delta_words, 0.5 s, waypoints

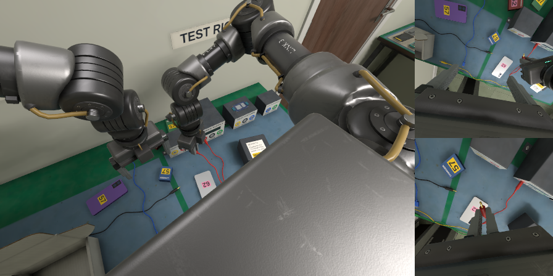R -48 609 347, 5 100 -5, 37 3 93, 10. L -162 462 225, 0 100 0, 79 0 62, 110. Base. Camera 771, 0 84 55, 100 0 0

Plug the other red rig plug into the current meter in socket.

R left 24 down 100 away 14 tipaway 4 cw 38 tipleft 2 close 10 L right 0 B500500500
